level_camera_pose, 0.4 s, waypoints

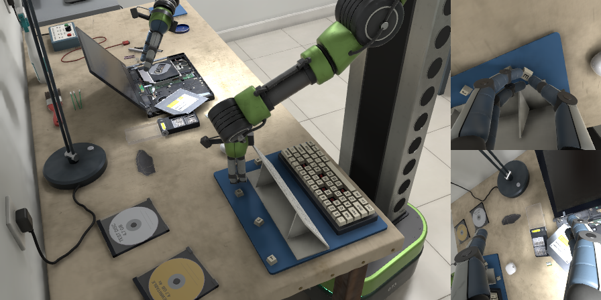R -265 602 1118, -42 83 -38, -18 33 93, 126, tips 0 -75 146, 12 74 147, -12 74 147. L -22 780 825, 1 100 0, 10 0 100, 5, tips 0 12 145, 12 -13 147, -12 -7 146. Base. Camera 824, -5 64 76, 100 7 0
R434650529458583462482533593126t500500500i500500500m500500500 L494695456501600500510500600005t500500500i500500500m500500500 B500500500

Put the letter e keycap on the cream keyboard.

L486683453483598493520510598002t500498499i500502499m500499500
